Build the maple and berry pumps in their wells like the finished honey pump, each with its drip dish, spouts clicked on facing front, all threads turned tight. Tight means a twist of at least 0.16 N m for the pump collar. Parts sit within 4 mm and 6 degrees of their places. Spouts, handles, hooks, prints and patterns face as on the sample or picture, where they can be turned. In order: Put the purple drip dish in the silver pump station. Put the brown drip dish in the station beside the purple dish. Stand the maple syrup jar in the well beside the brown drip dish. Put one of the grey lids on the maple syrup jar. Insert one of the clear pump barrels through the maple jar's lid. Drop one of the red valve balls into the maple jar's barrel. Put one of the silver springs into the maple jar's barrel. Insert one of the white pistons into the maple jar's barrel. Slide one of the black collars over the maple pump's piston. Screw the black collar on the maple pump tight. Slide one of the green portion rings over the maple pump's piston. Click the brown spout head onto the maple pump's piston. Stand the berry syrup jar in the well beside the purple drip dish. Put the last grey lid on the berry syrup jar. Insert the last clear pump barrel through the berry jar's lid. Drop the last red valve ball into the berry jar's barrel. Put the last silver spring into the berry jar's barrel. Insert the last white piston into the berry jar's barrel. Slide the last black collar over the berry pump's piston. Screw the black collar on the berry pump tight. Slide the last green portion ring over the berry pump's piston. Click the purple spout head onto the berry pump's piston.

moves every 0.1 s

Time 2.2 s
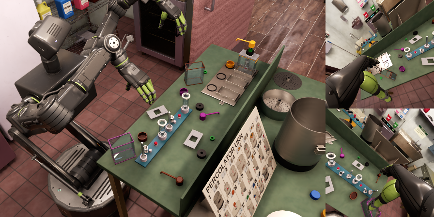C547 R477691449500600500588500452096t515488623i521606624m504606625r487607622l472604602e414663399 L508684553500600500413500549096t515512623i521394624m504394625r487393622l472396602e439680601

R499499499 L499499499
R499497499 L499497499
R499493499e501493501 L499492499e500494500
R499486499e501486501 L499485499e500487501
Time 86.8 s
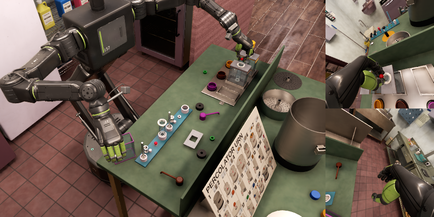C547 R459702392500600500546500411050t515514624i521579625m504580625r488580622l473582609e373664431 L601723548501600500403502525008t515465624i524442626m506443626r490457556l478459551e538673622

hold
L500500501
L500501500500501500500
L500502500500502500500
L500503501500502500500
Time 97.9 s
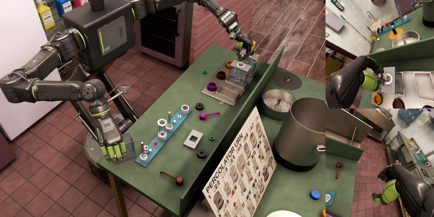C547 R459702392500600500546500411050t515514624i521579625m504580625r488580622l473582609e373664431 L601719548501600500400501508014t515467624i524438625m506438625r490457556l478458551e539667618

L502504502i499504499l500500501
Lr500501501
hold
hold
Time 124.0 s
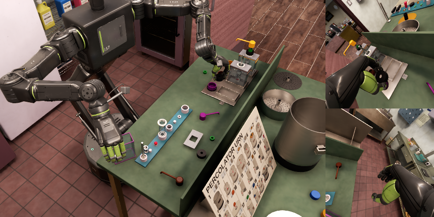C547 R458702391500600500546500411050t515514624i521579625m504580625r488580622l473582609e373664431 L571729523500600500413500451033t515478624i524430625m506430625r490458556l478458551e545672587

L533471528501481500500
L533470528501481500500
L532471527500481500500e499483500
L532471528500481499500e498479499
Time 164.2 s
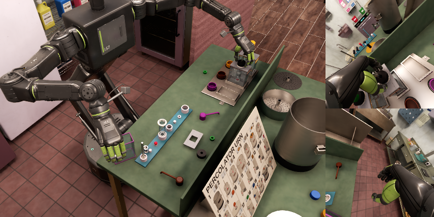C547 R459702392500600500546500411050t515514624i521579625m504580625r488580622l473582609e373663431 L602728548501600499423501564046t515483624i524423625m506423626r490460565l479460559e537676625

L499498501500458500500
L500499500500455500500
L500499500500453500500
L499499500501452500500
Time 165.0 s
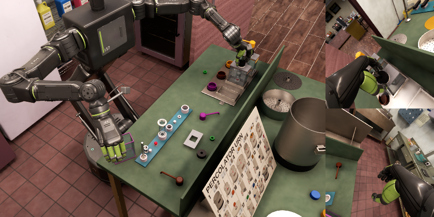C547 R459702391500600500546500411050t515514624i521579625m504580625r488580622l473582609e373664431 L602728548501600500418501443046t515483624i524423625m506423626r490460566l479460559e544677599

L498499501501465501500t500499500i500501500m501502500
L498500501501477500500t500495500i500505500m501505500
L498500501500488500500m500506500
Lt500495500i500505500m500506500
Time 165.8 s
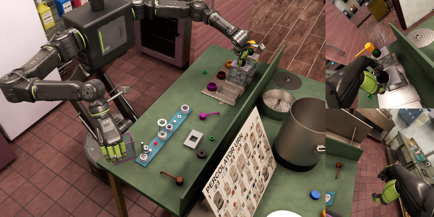C547 R459702392500600500546500411050t515514624i521579625m504580625r488580622l473582609e373664431 L601728548500600500453500412036t516480625i524429626m506430626r490460566l479460559e545678588

Lt502471491i498512496m499512495
L499499501500502500500t502473492i498513497r500500497
L499499501500512500500t502473492i498515496m500514495r500500497l500500498e500495512
L500499502500524500500t502474492l501499498
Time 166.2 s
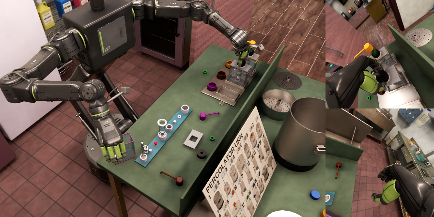C547 R459702391500600500546500411050t515514624i521579625m504580625r488580622l473582609e373664431 L601728548500600501450500414033t515477624i523428625m505430625r490460562l479460556e545677590

L500500502500536500500r500500497l501499498
L500500501500544500500t502473492r500500497l500499498
L500500501499547500500
L500500501499548500500r500499498l500500498e491496542
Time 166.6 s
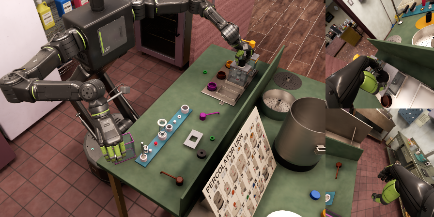C547 R458702392500600500546500411050t515514624i521579625m504580625r488580622l473582609e373664431 L602728548501600500407501462033t516477624i524429625m506430625r491460559l479459553e543677608

L500500500500548500500
L500500500500548500500
L499500500500546500500t501473492m500513496r499499499l500499499
L499500499499545500500
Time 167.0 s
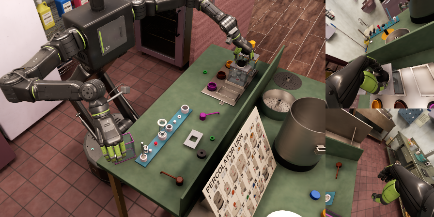C547 R459702392500600500546500411050t515514624i521579625m504580625r488580622l473582609e373664431 L602728548501600500403501524032t519478624i523429625m506432625r491459558l479459552e538676622

L499500500499542500500t495473492m500510497r499499499
L499499501500485500500
Lt491473492r500498499
hold
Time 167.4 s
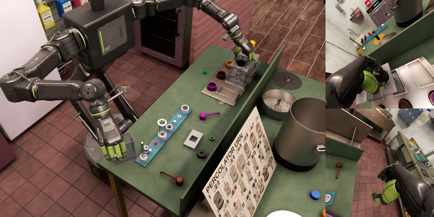C547 R459702392500600500546500411050t515514624i521579625m504580625r488580622l473582609e373664431 L602728548500600500408500540033t516477624i524429625m505431625r490458556l478458551e538676623

Li499514497m501512496
hold
L499498500500501500500t502473492
L499498500500505500500
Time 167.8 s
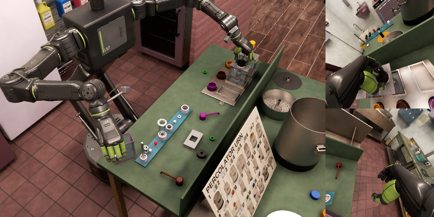C547 R459702392500600500546500411050t515514624i521579625m504580625r488580622l473582609e373664431 L602728548501600500406501535032t513477624i525429625m506430625r490457556l478458551e538676622

L499499500500508500500
L500499501500508499500
L499499500500507499500
L499499500500497500500
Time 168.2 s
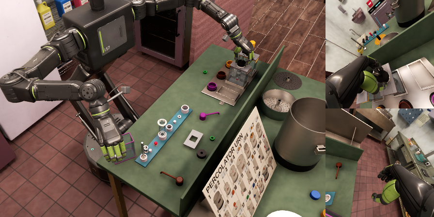C547 R459702392500600500546500411050t515514624i521579625m504580625r488580622l473582609e373664431 L602728548502600500411501545033t517477625i524429625m506431625r490457556l478458551e537676624

hold
hold
hold
hold
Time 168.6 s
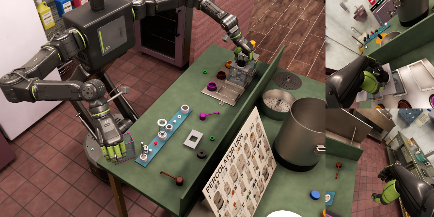C547 R459702392500600500546500411050t515514624i521579625m504580625r488580622l473582609e373664431 L602728548501600500409501540033t516477625i525429625m506431625r490457556l478458551e538676623

L499499500500504500500t500470490i497515496m500513495
L499499500500507500500t500469490i497516496m500514495
L499499501500508500500t500469489
L499499501500508500500
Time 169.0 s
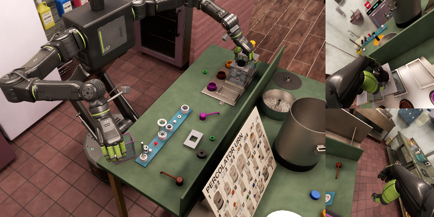C547 R459702392500600500546500411050t515514624i521579625m504580625r488580622l473582609e373664431 L602728548501600500413501549032t518477624i524429626m506431625r490457556l478458551e537677624

L499499500500499500500
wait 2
Lt497469489
hold
Lt497468489i498517495
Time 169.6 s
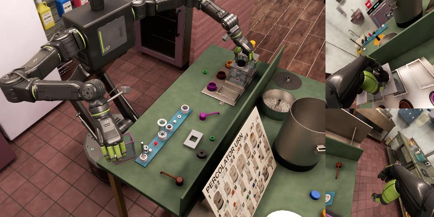C547 R459702392500600500546500411050t515514624i521579625m504580625r488580622l473582609e373664431 L602728548501600500411501546032t517477624i524429626m506431625r490457556l478458551e537677623

L499499500500502500500t497467488i498518495m500515495
L499499501500505500500
hold
L499499500500498500500
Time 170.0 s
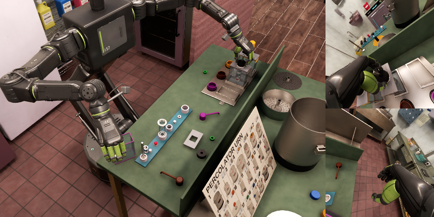C547 R459702392500600500546500411050t515514624i521579625m504580625r488580622l473582609e373664431 L602728548501600500413501549032t517477624i524429626m506431625r490457556l478458551e537677624

hold
hold
hold
hold
L499499500500493500500t496469489i498517496m500514495
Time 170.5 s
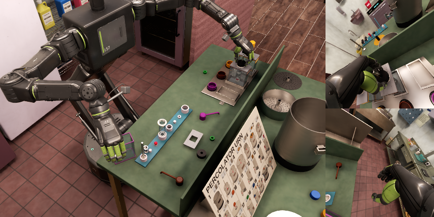C547 R459702392500600500546500411050t515514624i521579625m504580625r488580622l473582609e373664431 L602728548501600500411501545032t516477624i524429626m506431625r490457556l478458551e537677623

L499499500499486500500t495472491i499515496m500512496
L498498500499484500500t496474492i499514497m500511496
L499498500500485500500t499481495i499510498m500509497
L499498500500491500500t502494499i499503499m500504499
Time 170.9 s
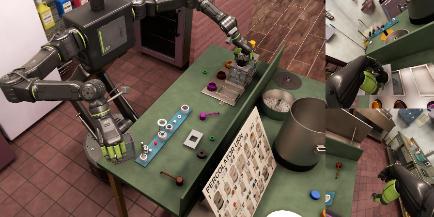C547 R459702391500600500546500411050t515514624i521579625m504580625r488580622l473582609e373664431 L602728548501600500403501524033t510477624i525430626m506429626r490457556l478458551e538677621

Lt504501500i499498500m500501500
Lt504503500i499496500m500498500
Lt502504500i499495500m500496500
Lt502508500i499491500m500490499r500502503l500501501
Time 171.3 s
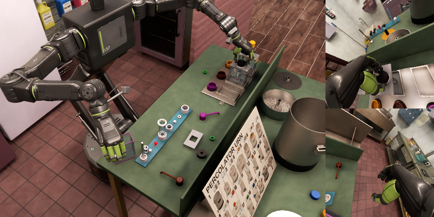C547 R459702392500600500546500411050t515514624i521579625m504580625r488580622l473582609e373664431 L602728548501600499403501523041t514481624i524425626m506427626r490457556l478458551e539677621

Lt501506500i500495500m500492499r500503504l501502505
Lt501503500m500496500r500501505l500501504
L499498501r500501503l500501503
L499493501m500501500r500500502l500500502
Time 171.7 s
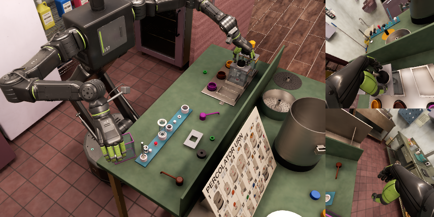C547 R459702391500600500546500411050t515514624i521579625m504580625r488580622l473582609e373664431 L602727548501600500403501523050t515486624i524421626m506421626r490459561l478460556e538677621

L499485501t500499500r500500502
L499471500r500500502l500500502
L497461501r500500502
L488461507r500500502l500500502
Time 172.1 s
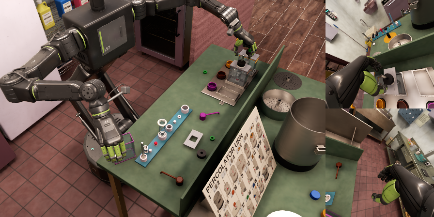C547 R459702391500600500546500411050t515514624i521579625m504580625r488580622l473582609e373664431 L601714548501600499403501523049t515485624i524421626m506421625r490459564l478460558e538674621

L476470515501499500500t500495500i500505500m500505500r500500503l501501502
L466491521
L459512524500499500500t500499500i500501500m500501500
L457523526500498500500t500494499i499503499m500502499r500500499
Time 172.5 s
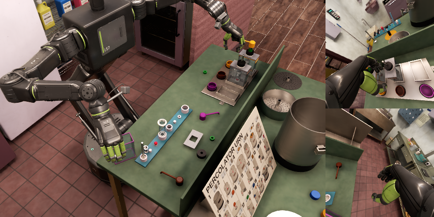C547 R459702392500600500546500411050t515514624i521579625m504580625r488580622l473582609e373664431 L588712556502600500402502522042t515481624i524425626m506425625r490460566l479461560e533674632

L458526525t500499500i500502500m500501500r500501500
L459527524500499501500t501494499i499505499m500504499r500500499l500500499
L460529524500499501500t501488498i499507499m500507499r500500497l500500498
L464533522t500501500i500499500m500500501r500500501l500499500
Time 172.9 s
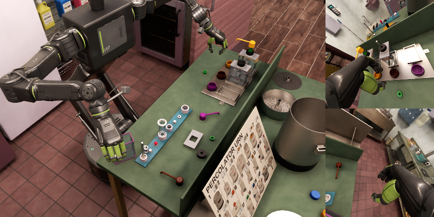C547 R459702392500600500546500411050t515514624i521579625m504580625r488580622l473582609e373664431 L568726568502600500402502519027t516473623i523431625m506430624r490460564l479461558e522674645

L468538519500499501500m500498501l500500501
L478543513r500500502
L488546507
L495541503
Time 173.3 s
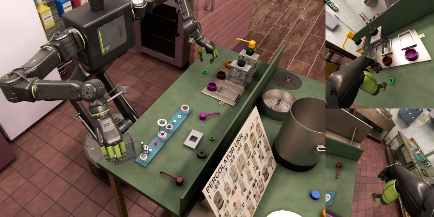C547 R458702392500600500546500411050t515514624i521579625m504580625r488580622l473582609e373664431 L561743572502600500402502519038t515479624i524426625m506427625r490460566l478461560e518675649

L498533501
L499522500
L500512500
L499505501
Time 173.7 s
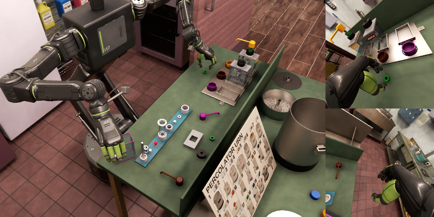C547 R459702392500600500546500411050t515514624i521579625m504580625r488580622l473582609e373664431 L561754572501600500402501519038t515480624i524426625m506427625r490460566l478461560e521677647

hold
hold
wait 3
L500498500
hold
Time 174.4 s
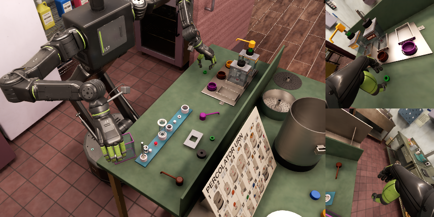C547 R459702392500600500546500411050t515514624i521579625m504580625r488580622l473582609e373664431 L561754572501600500402501519038t515480624i524426625m506427625r490460566l478461560e521677647

hold
L500499500
hold
L499500500t500496501i500504500m500504500
L499505500t500496500i500502500m500502499r500500499
L499510500500499499500t500497500i500504500m500503500r499500500
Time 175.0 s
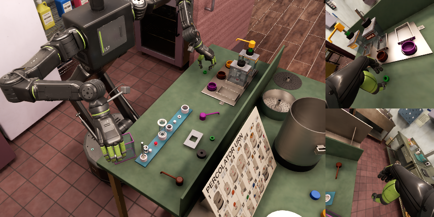C547 R459702392500600500546500411050t515514624i521579625m504580625r488580622l473582609e373664431 L561756572502600500402502518033t515477624i524429625m506429625r490460566l478461560e521677646

L499513500t500497500i500502500m500502500r500500499
L499514500t500501500i500499500m500499500r500500501
L499513501t500496500i500502500m500502500r500500499l501500499
L499510501t500501500i500501500m500500501r500500501l501500500
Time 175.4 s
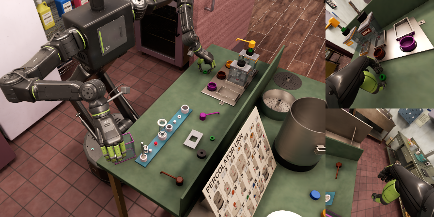C547 R459702391500600500546500411050t515514624i521579625m504580625r488580622l473582609e373664431 L561762572502600500402502518029t515475624i524430625m506430625r490460566l479461559e523679644

Li500501500m500501500
hold
hold
Lt500496500i500505500m500505500
hold
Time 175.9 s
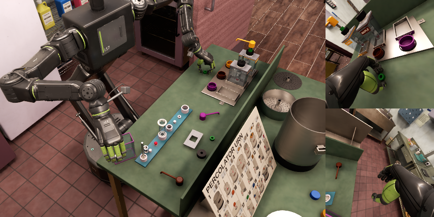C547 R459702392500600500546500411050t515514624i521579625m504580625r488580622l473582609e373664431 L561763572502600500402502518029t515475624i524432625m506432625r490460566l479461560e524679644

Lt500496500i500505500m500505500
Lt500496500i500505500m500505500
Lt500496500i500505500m500505500
Lt500496500i500505500m500505500
